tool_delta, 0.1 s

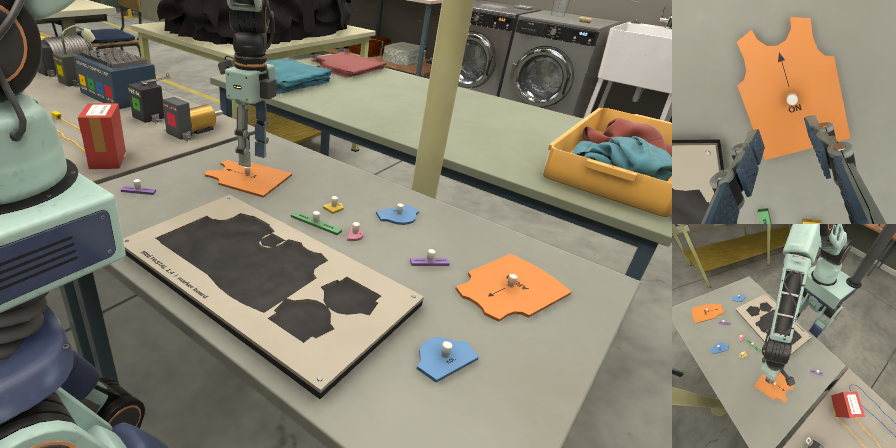R -153 434 1000, 0 100 -1, 43 1 90, 50. Base. Camera 498, 4 52 85, 100 -7 0

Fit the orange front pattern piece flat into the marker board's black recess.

R520513512499500488500 B500500500
